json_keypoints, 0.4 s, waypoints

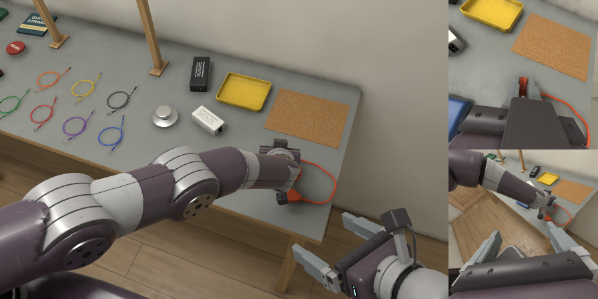R 345 -203 267, 43 68 -60, 80 -59 -9, 94. L 636 -53 24, 68 18 -71, 24 -97 -1, 19. Camera 103 -152 845, 50 24 -84, 37 -93 -4
{"right": {"points": [293.9, -284.5, 338.3, 299.5, -169.6, 271.8, 391.2, -236.5, 261.6]}, "left": {"points": [553.8, -74.6, 108.9, 640.3, -72.3, 23.5, 630.7, -34.2, 23.9]}}

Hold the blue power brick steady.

{"right": {"points": [294.0, -284.3, 338.3, 299.7, -169.5, 271.7, 391.4, -236.5, 261.6]}, "left": {"points": [562.9, -65.4, 110.6, 647.1, -53.8, 25.3, 642.2, -34.4, 25.5]}}
